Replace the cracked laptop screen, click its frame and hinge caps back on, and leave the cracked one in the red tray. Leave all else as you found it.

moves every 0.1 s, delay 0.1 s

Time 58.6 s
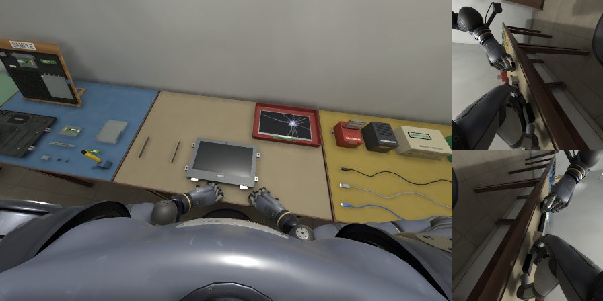C562 R538661283523570567405500532028t516517607i516576608m506544574r490540566l479539559e623591245 L482661291511571570401500515028t516483607i516424608m506456574r490460566l478461560e379600250 E505562

Ri500501500m500500501l500500501
Rt500503500i500496501l501500500 Lt501496500i501504500r500499500
Lt501495500i501505500
Rt501504500i501495500m500500499 Li501505500
Rt501503500i501495500 Lt500497500i500505500
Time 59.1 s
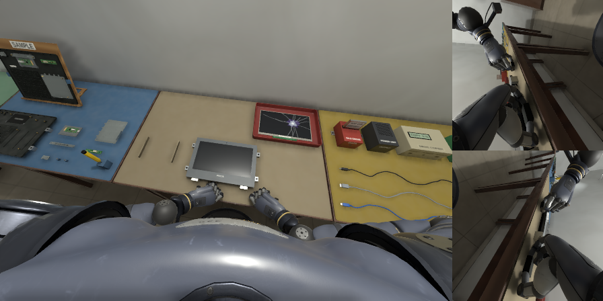C562 R538661283523571567405500532022t516521607i517571608m506544575r490540567l479539560e623592245 L482661291511571570401500515022t517479607i517427608m506456574r490460566l478461560e379600250 E505562

Rt501501500i501495500 Lt500501499i500502499
Rt500502499i500496498r500500499l500500499 Lt500496498i501506498m500500498r500500498l500500498
R500501500t500507497i501493496m500500497r500500497l500500498 Lt501491497i502509496m500500497r500500497l501500497
Rt501511496i502489495l500500497 Lt501489497i502509496m500500497
R500498500m500500497r500500497 L500498500t501488497i502512496m500500497r500500497l501499497
